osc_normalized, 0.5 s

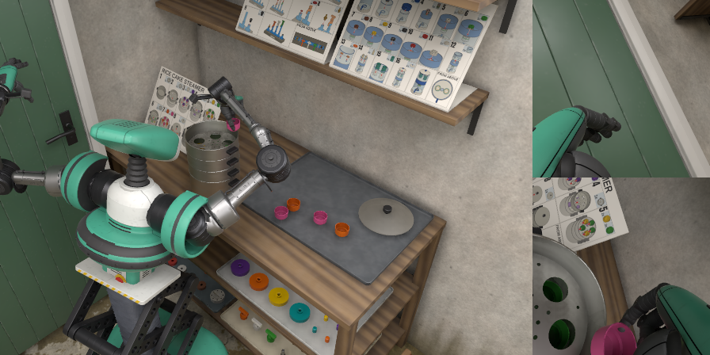R 552 -51 1097, 10 -20 -97, 87 48 -1, 26, tips 15 18 124, 15 74 125, 6 45 63, -10 43 56, -22 42 51. L 149 472 1309, 72 30 -62, -45 -48 -75, 96, tips 15 12 123, 21 -106 124, 4 -106 125, -13 -107 122, -28 -104 102. Base. Camera -699 -896 2052, 68 38 -63, 49 -87 0

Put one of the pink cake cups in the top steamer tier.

[0.000, 0.158, -0.068, -0.005, -0.008, -0.017, 0.77, 0.000, 0.000, 0.000, 0.000, 0.000, 0.000, 0.000, 0.000, 0.000, 0.000, 0.000, 0.000, 0.000, 0.000, 0.000, 0.000, 0.000, 0.000, 0.000, 0.000, 0.000, -1.00, 0.000, 0.000, 0.000, 0.000, 0.000, 0.000, 0.000, 0.000, 0.000, 0.000, 0.000, 0.000, 0.000, 0.000, 0.000, 0.000, 0.000, 0.000]
